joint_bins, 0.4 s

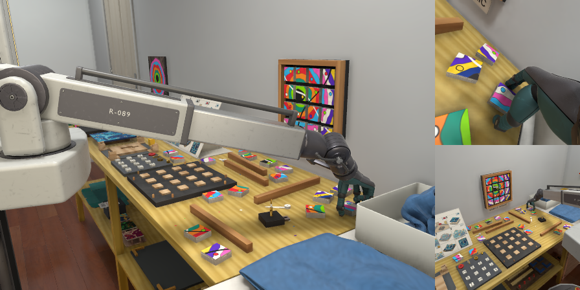R joints 6 75 258 24 -44 -40, 857 -13 815, 0 0 -100, 93 37 0, 73, tips 15 4 122, 24 91 122, 6 92 123, -8 31 78, -18 32 71. Torso joints 704. Base. Camera 268 -893 1289, 21 94 -26, 97 -23 -4

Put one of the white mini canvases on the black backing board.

128 129 127 128 127 129 171 128 132 128 128 124 128 128 124 128 128 128 128 128 128 128 128 128 128 128
